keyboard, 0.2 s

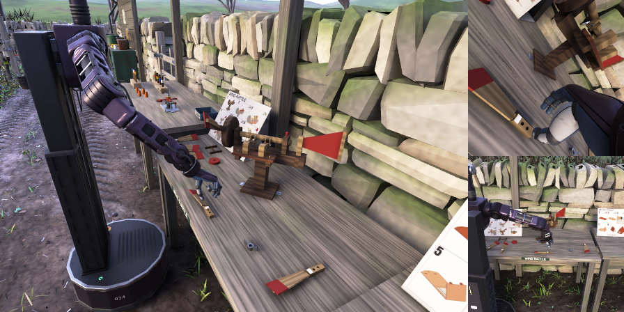R -76 542 772, 10 98 -18, 89 -1 46, 33, tips 13 16 104, 20 62 105, 5 62 105, -8 34 55, -18 33 50. Base. Camera 617, 1 44 90, 100 -3 0

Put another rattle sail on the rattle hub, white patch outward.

> f11 s2 x1
